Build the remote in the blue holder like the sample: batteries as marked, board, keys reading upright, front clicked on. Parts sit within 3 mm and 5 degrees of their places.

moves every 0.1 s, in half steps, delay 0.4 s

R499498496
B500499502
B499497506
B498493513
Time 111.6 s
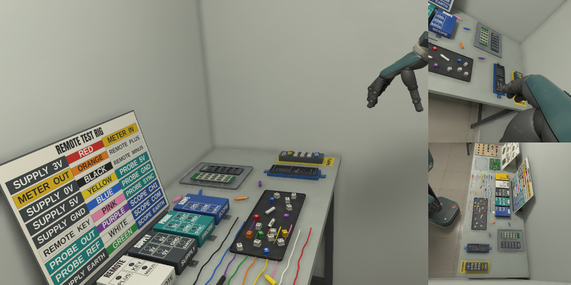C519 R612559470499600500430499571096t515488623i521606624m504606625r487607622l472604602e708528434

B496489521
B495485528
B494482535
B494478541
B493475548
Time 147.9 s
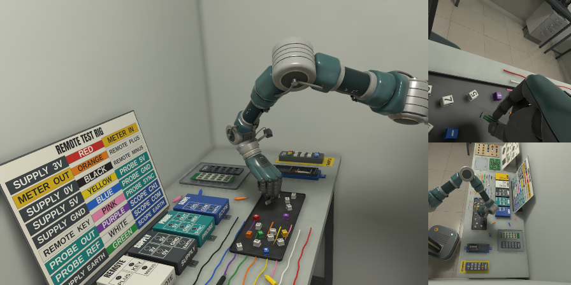C519 R533627486498600500558501419000t515537625i516557626m506544571r490541562l478540557e545525452

R583492623499548506500
R582496621499548506500
R582500621500548507500
R582508621500548507500
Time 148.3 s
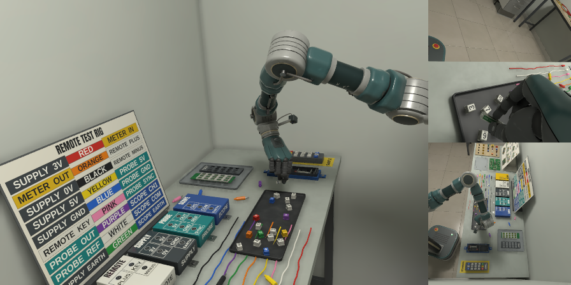C519 R546622508494600498528500404000t515537625i516557626m506544571r490541562l478540557e545521468

R573514608502548506500
R558520584502548506500i500496499
R537524552502542506500
R521530526502532503500
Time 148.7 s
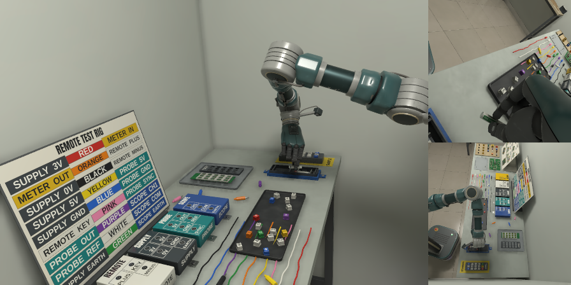C519 R562621532489599500494499400000t515537625i516557626m506544571r490541562l478540557e546528491

R508526511502518503500
R501516502501508502500
hold
hold
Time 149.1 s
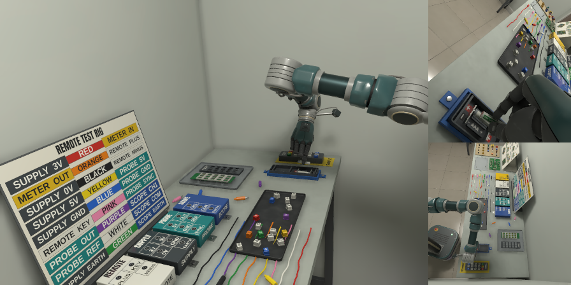C519 R572626548485599504464498407000t515537625i516558626m506544571r490541562l478540557e550540508

hold
hold
R502498499
R502502499500502500500
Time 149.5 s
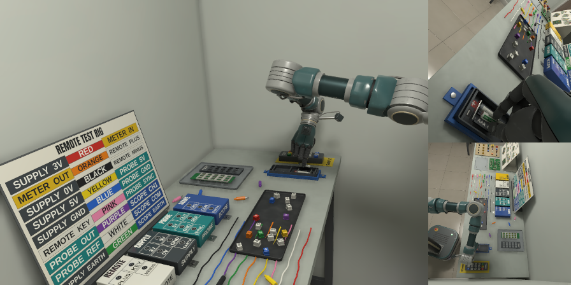C519 R572629549485599505459499409000t515537625i516558626m506544571r490541562l478540557e551542511

R502512499500506500500
R500518497500506500500
R500516497
R503508498
R506504495
R506502495498500494500
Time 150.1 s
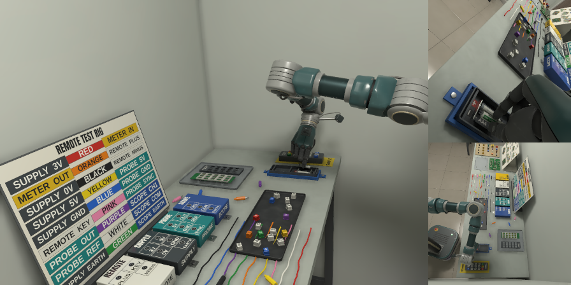C519 R573630549485599506456499410000t515537625i516558626m506544571r490541562l478540557e551542511

R502502499495500486500
R497502502492500481500
R496502501490500480500
R497502500494500485500
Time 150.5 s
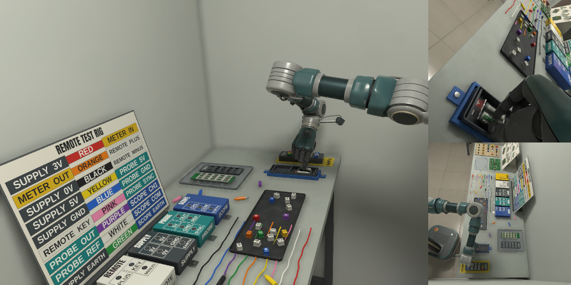C519 R573632549485599506456499410000t515537625i516558626m506544571r490541562l478540557e551543512

hold
hold
hold
hold
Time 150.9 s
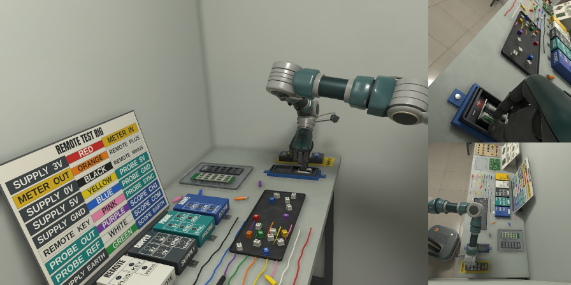C519 R573633549498600500456499410000t515538625i516558626m506544571r490541562l478540557e551543512

R500500497
R501502494
hold
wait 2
R500498497t501503499i500498499
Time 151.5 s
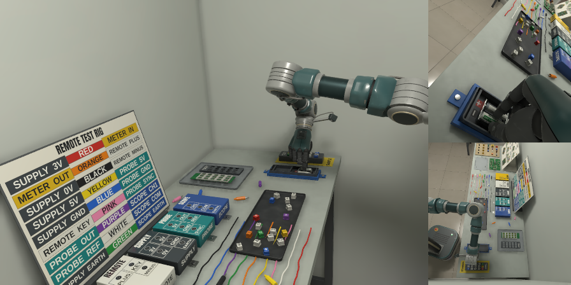C519 R573633549500600500456499410000t515538625i516558626m506544571r490541562l478540557e551543512

R500494497t500501500i500501500
R502486499t500499500
R502480499t500498500i500502500
R502484499t500496500i500503500m500500501r500500501
Rt500495500i499504500m500500502r500500502l500500501
Rm500500502
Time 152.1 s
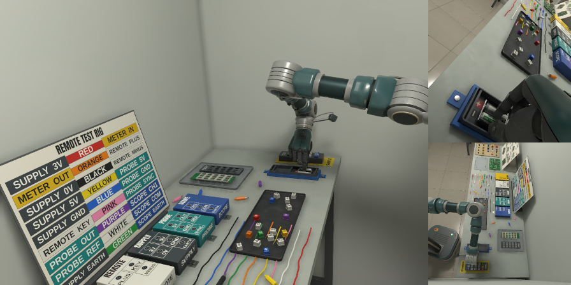C519 R573633549499600500456499410000t515537625i516558626m506544571r490541562l478540557e551543511

Rm500500502r500500502l500500501
Ri500500499l501500501
Rt500507499i501493499m500500501r500499502l501499502
hold
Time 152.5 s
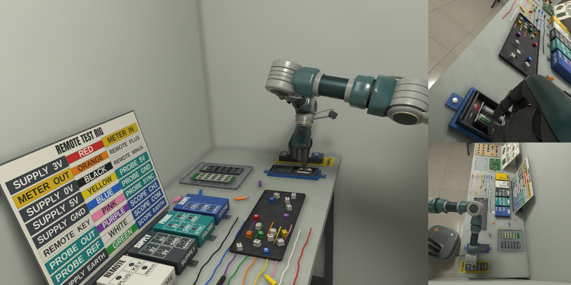C519 R573630549499600500456499410003t515534625i516561626m506544572r490541563l478540557e550542511

hold
Rt500504500i500496500
Rt500503500i500496500
Rt500503500i500496500
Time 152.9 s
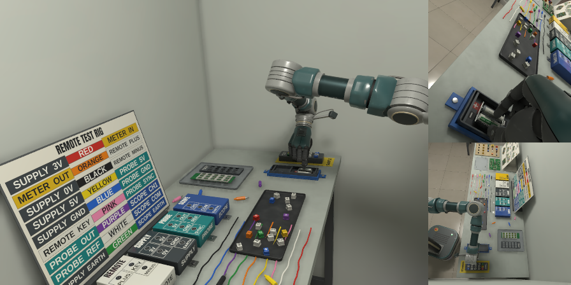C519 R573630549499600500456499410001t515535625i516558625m506544574r490540566l479539559e550542511

R500500497t500501500i500498500
R498502494499496498500t501506498i501494498m500500499r500500499l500500499
R498506494499494498500t501511496i502488496m500500497r500500497l500500497
R499510496i502490496l501500497
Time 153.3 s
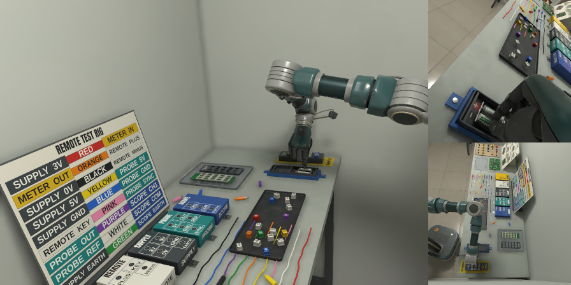C519 R573630549499600500456499410000t515540624i516553626m506544574r490540566l479539560e550542511

R500514497t501504499i501496499m500500497r500500497
R500518497t501504499m500500497r500500497l501501497
R502520499t501507498i501493497m500500497
R502520499r500501498l500501499
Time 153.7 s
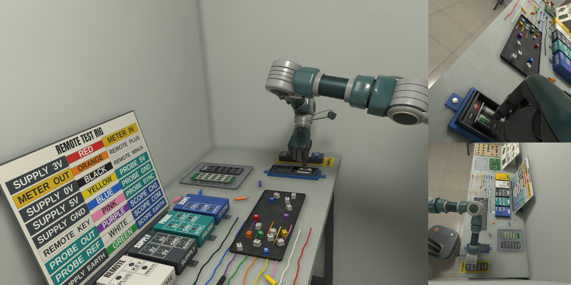C519 R572631548500600499458499409000t515541624i517551626m506544572r490540564l479539558e550542510

R500514497i501493497
R500502497
R500500497500500500500
R500500497
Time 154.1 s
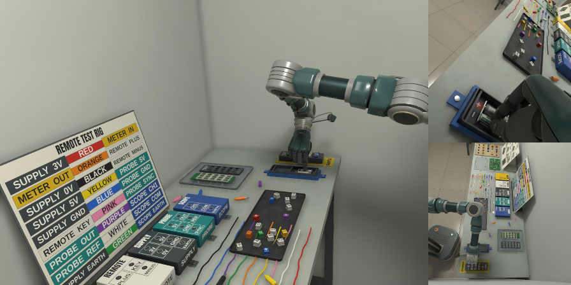C519 R572634548500600499458499409000t515542624i517551625m506544568r490540561l479540555e550543511

hold
hold
R500492497i501493498
R500480497500498500500t501497500i500503500m500500502r500500501l500500501
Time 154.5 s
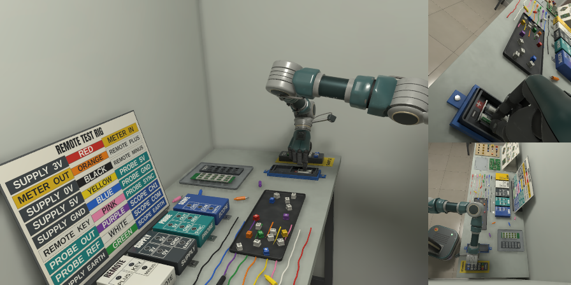C519 R572633548500600499458500409000t514542624i517552625m506544568r490541561l479540555e551543511

R496468498500484500500t500479502i498521502m500500504r500500502l500499502
R489460498500468500500t501467500i498533500m500500506l500499504
R463460500500446500500t500470500i498530500m500500502r500500502
R436464499500428500500i500517498m500500502r500500502
R417472501500418500500r500500502
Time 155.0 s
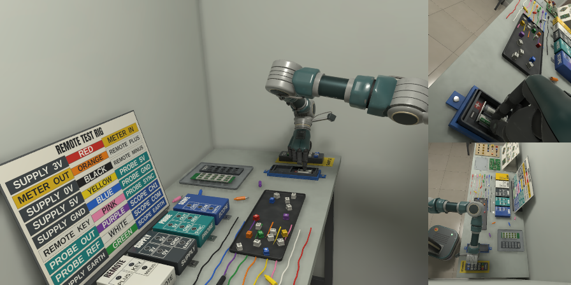C519 R572632548500600499459499409000t514541624i517552626m506544568r490541561l479540555e550542511

R411480500500416500500m500500502r500500502
R410486501500418500500
R411488503500418500500
R411490503500418500500
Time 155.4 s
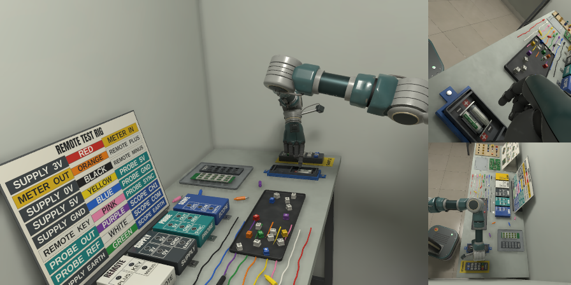C519 R566625548500600499491499400041t515509625i515585626m507544573r490541564l478539559e548538505

R411492500500416500500
R411494500501416502500
R411494500501418502500
R412496501500418500500
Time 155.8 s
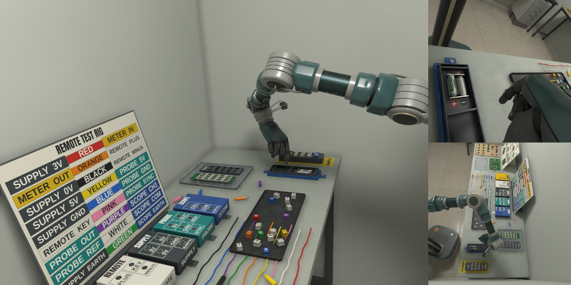C519 R548621549501600499547499412044t515506625i515587625m506544574r490540565l478539559e546535500

R412498501500418500500
R412500501500418500500
R414500500500418500500
R414502500500416500500
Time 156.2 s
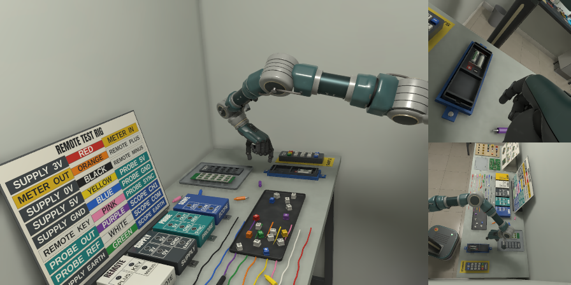C519 R529620549500600500588500452044t515506625i515587625m506544575r490540566l478539559e544537496

R415504502501416502500
R415508502501418502500
R418510500500418500500
R427516501500418500500
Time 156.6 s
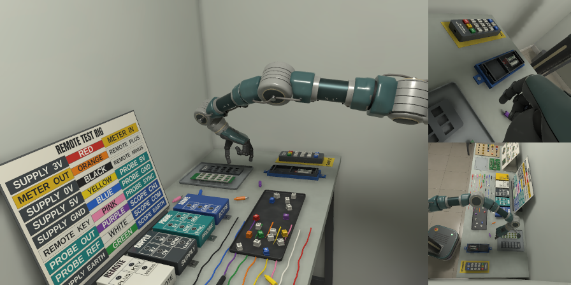C519 R511620550501600500600499507044t515506625i515587625m506544575r490540566l478539559e542543493

R441518500500420500500
R463522500501434502500
R483522500501454502500e497492490
R497516500500476503500
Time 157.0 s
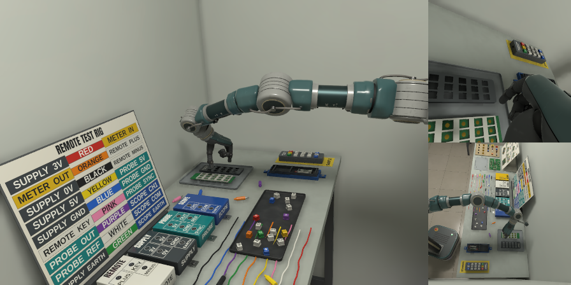C519 R493622550501600500580500561044t515506625i515587625m506544575r490540566l478539559e540549489

hold
hold
hold
hold
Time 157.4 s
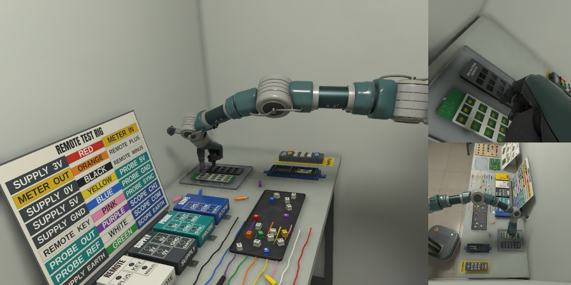C519 R484627551501600500544499590044t515506625i515587625m506544575r490540566l478539559e539548484

R506498501500500500500
R508498501
R508496501
hold
hold
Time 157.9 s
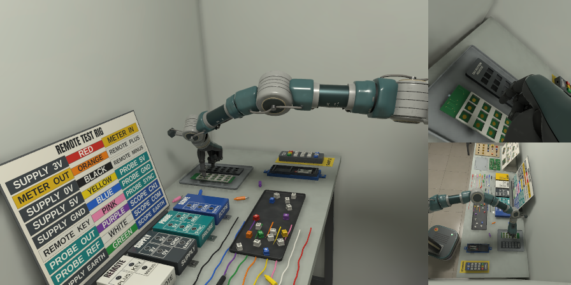C519 R483628551500600500541500591044t515506625i515587625m506544575r490540566l478539559e539547484

hold
R516514506
R527528510500502500500
R526534509
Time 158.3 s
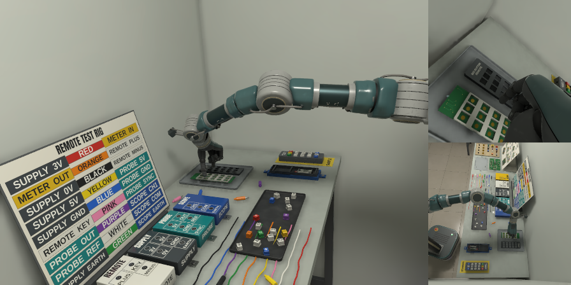C519 R484627551500600500541500591044t515506625i515587625m506544575r490540566l478539559e539547484

R512528503
R506522498
R504516499
R504508499
hold
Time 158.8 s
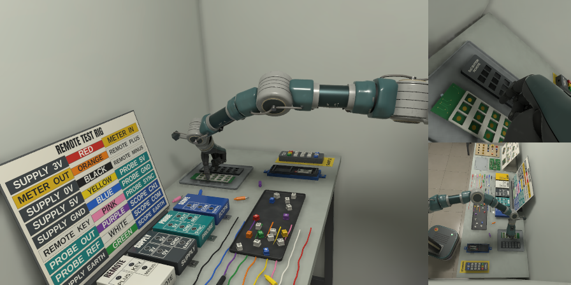C519 R487632552500600500541500591044t515506625i515587625m506544575r490540566l478539559e539548484

R504498499
hold
hold
Rt500504500i500494500
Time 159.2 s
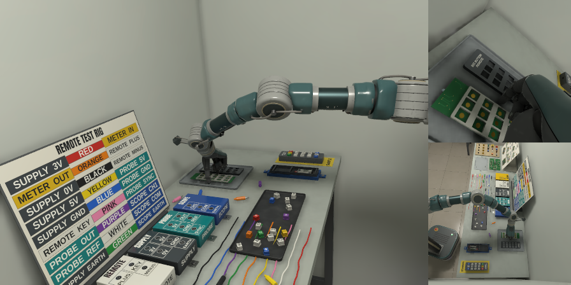C519 R487636552500600500542500591044t515506625i515587625m506544575r490540566l478539559e539550485

hold
Ri500494500
Rt501503500i500495500
Rt501503500i500495500
Rt500503500i500495500
Rt500499500i500499500
Rt500503500i500497500m500500499
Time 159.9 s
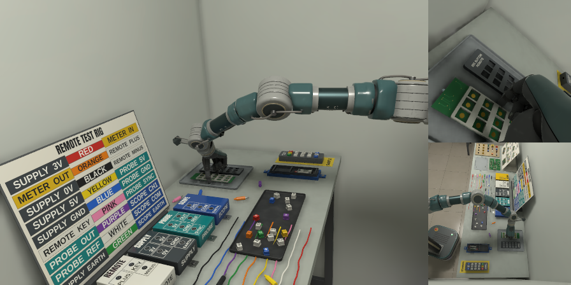C519 R487636552500600500542500591038t515510625i515581625m506544575r490540566l478539559e539551485

Rt500506499i500494499m500500497r500500497l501500498
hold
R504496499t500508499i500493499m500500497r500500497l501500497
R504490499m500500497r500500497
R504482499i501494500m500500497l500500498
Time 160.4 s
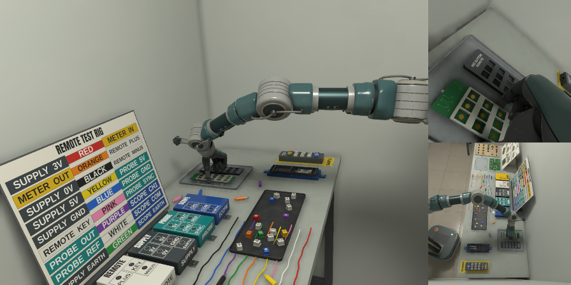C519 R487636552500600500542500591035t515511625i515577625m506544574r490540566l478539559e539551485

R504476499m500500497r500500497l500500498
R508470497
R512462499501500502500i501493499m500500497r500501498l500501498
R529458496501500504500
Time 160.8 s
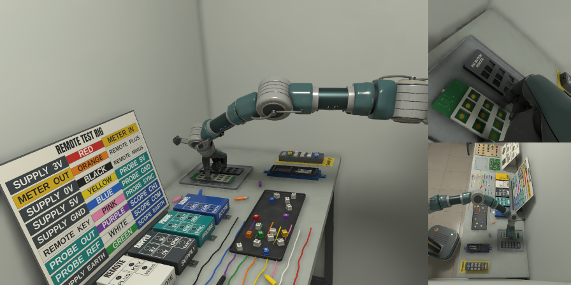C519 R487636552500600500542500591033t515512624i514576625m507544570r490540562l479539556e539550484

R556460496
R591464496501502504500
R615470496501502504500
R633476496500502507500
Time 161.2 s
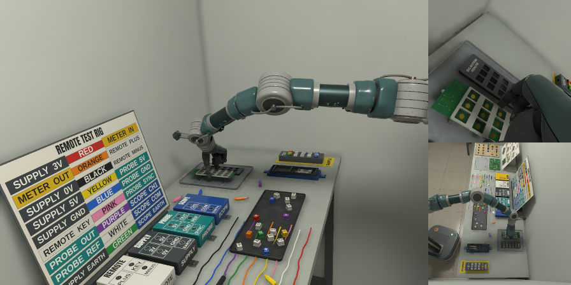C519 R488630552500600500542500591033t515512624i515577626m507544567r490540559l479540554e539545483

R637482495
R638488497501502504500
R637492495501502504500
R637496495501502504500
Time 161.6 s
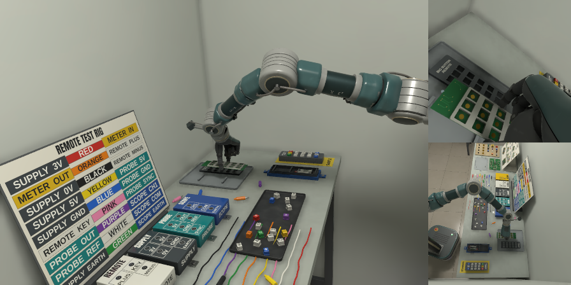C519 R503623551496600500542501591033t515512624i515577625m507544566r490541559l479540553e542530475

R639500494501502504500
R637504495501502504500
R637510495499502506500
R620514495499502506500
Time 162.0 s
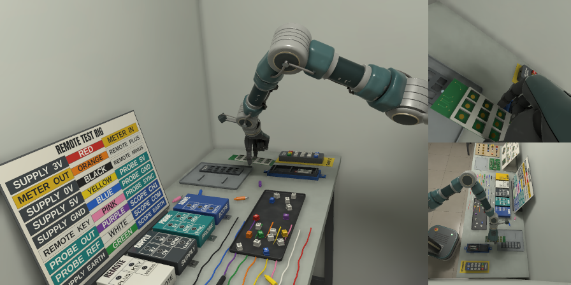C519 R529620550492600501543503590033t515512624i515577625m507544566r490541559l479540553e548516470

R598520496501502504500
R565524498501502504500
R538528498
R519522499
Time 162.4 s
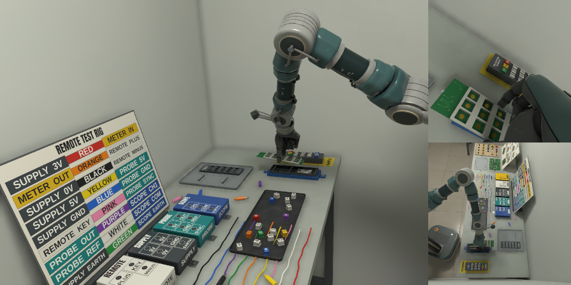C519 R556621549488599501543504590033t515512624i515577625m507544566r490541559l479540553e553509473

hold
hold
R502498499501500502500
hold
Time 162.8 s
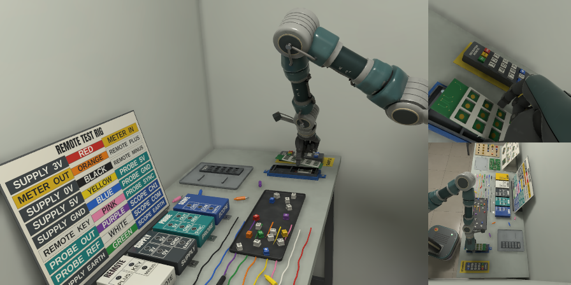C519 R570626548485599501544506590033t515512624i515577625m507544566r490541559l479540553e553510481

hold
hold
Rt501507500r499501499l500501500
R500500500
